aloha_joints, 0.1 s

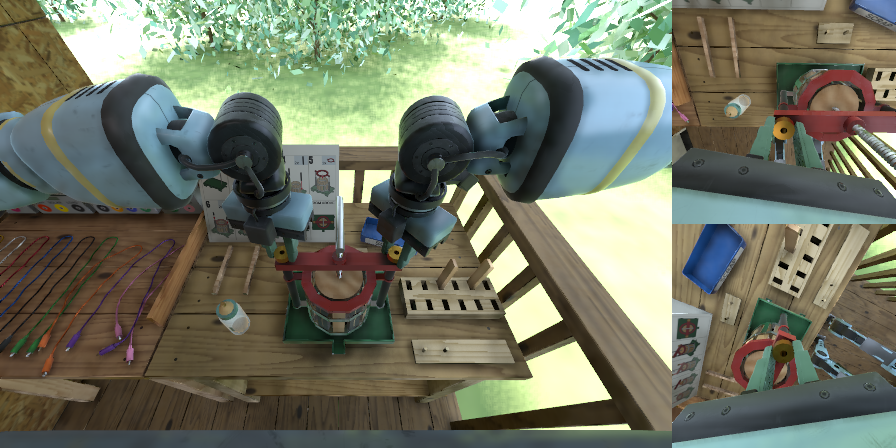R joints 138 30 -104 113 -77 80 133, 442 -102 249, 0 0 -100, -80 -60 0, 26. L joints 126 30 -90 112 -84 91 -110, 445 91 252, 0 0 -100, -22 -98 0, 27. Torso joints 364. Base. Head 0 48. Camera 208 0 588, 67 0 -75, 0 -100 0
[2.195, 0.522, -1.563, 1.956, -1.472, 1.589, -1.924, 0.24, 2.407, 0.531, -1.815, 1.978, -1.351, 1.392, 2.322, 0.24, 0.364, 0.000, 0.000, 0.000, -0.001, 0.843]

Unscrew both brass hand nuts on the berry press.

[2.223, 0.524, -1.596, 1.957, -1.457, 1.564, -1.449, 0.00, 2.384, 0.537, -1.786, 1.977, -1.363, 1.418, 1.846, 0.00, 0.365, 0.000, 0.000, 0.000, -0.001, 0.843]
